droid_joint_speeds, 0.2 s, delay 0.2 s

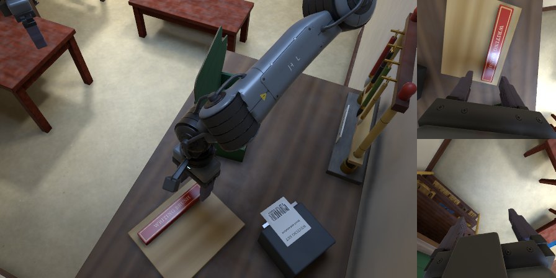R joints 32 -6 -10 59 1 -91 10, 598 -135 168, 0 0 -100, 0 -100 0, 94. L joints 14 42 -11 66 -65 -44 -101, 449 484 89, 11 3 -99, 24 -97 0, 58. Torso joints 649. Base. Camera 590 760 760, -30 -46 -84, -84 55 0

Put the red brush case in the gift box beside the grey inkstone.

[0.00, 0.00, 0.00, -0.01, 0.00, 0.00, 0.00, 0.00, 0.36, -0.13, -0.17, -0.51, 0.14, 0.01, -0.31, 0.39, 0.000, 0.000, 0.000, 0.00]
